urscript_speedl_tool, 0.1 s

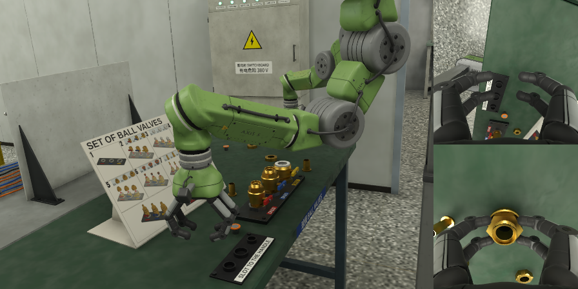R 282 509 1649, 0 100 0, 64 0 -77, 38, tips 19 -29 132, 18 25 130, -18 24 130, -18 -27 131. L -57 399 705, 0 100 0, -96 0 26, 37, tips 19 27 130, 18 -26 131, -18 -26 130, -18 26 131. Base. Camera 532, -2 29 96, 100 8 0

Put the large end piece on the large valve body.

speedl(in_tool([-0.072, 0.014, -0.159, 0.00, 0.00, -0.73]), a=5) # right
rq_move(208) # right
set_thumb([0.001, 0.017, -0.001]) # right
set_index([0.000, 0.000, 0.000]) # right
set_middle([0.000, -0.014, -0.009]) # right
set_ring([0.000, 0.009, -0.004]) # right
speedl(in_tool([-0.003, -0.001, -0.002, 0.00, 0.00, 0.00]), a=5) # left
rq_move(180) # left
set_thumb([0.000, 0.000, 0.000]) # left
set_index([0.000, 0.000, 0.000]) # left
set_middle([0.000, 0.000, 0.000]) # left
set_ring([0.000, 0.000, 0.000]) # left
set_base([0.000, 0.000, 0.00])
